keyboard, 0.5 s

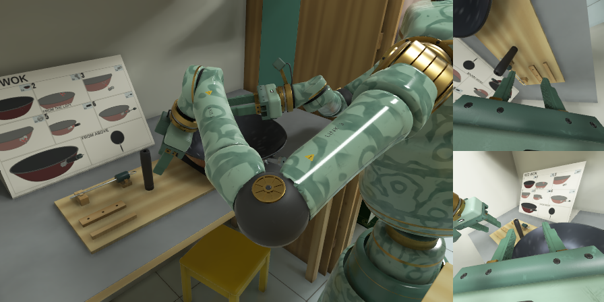R 11 327 786, -99 17 1, 0 -1 100, 52. L -140 388 633, -48 86 19, -4 19 -98, 50. Base. Camera 537, 0 50 87, 100 -1 0

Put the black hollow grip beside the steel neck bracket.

L> a36 f6 w60 k11 e18 l2
